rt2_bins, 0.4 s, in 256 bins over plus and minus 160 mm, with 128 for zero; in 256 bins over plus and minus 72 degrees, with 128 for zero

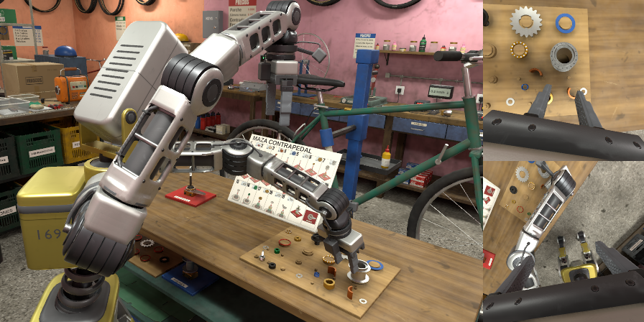R 403 26 497, 0 0 -100, 0 -100 0, 110. L 618 26 96, 35 17 -92, 43 -90 0, 43. Base. Camera 166 -807 661, 18 94 -31, 98 -18 3

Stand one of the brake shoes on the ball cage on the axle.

0 128 128 128 128 128 128 0 129 129 128 128 128 129 154 128 128 138
